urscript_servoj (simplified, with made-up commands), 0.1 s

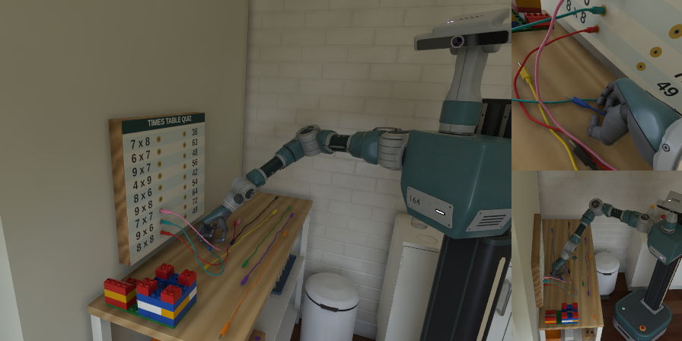R joints 82 71 -113 88 -110 22 -133, 571 -373 -2, 5 24 -97, 99 -17 1, 10, tips 17 29 106, 18 65 108, 6 43 74, -10 40 65, -21 39 59. Torso joints 591. Base. Camera 667 543 511, -24 -93 -26, -97 24 5
servoj([1.4332, 1.2413, -1.9647, 1.5420, -1.9230, 0.3775, -2.3171])
rq_move(229)
set_thumb([0.017, 0.029, 0.106])
set_index([0.018, 0.065, 0.108])
set_middle([0.006, 0.043, 0.074])
set_ring([-0.010, 0.040, 0.065])
set_little([-0.021, 0.039, 0.059])
set_torso([0.591])
set_base([0.000, 0.000, 0.0000])

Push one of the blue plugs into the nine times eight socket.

servoj([1.4451, 1.2531, -1.9607, 1.5555, -1.9144, 0.3922, -2.3279])
set_ring([-0.010, 0.040, 0.066])
set_little([-0.021, 0.039, 0.060])
set_base([0.000, 0.000, -0.0001])
